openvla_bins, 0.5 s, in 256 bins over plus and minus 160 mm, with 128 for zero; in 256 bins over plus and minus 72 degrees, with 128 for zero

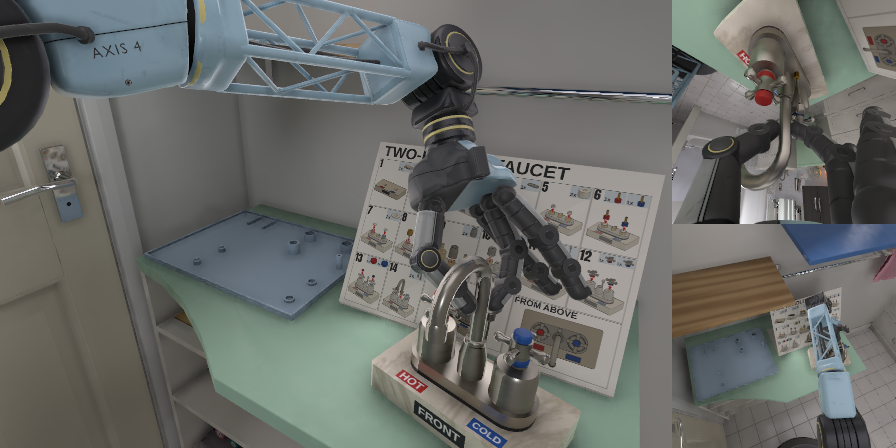R 160 80 459, 12 97 -19, 99 -10 14, 10, tips 0 -17 175, 30 108 170, 0 17 177, -30 98 175. Camera 1250, -1 -92 -40

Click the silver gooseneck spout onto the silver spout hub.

128 128 128 128 128 128 41 128 110 133 128 132 125 128 153 136 128 134 124
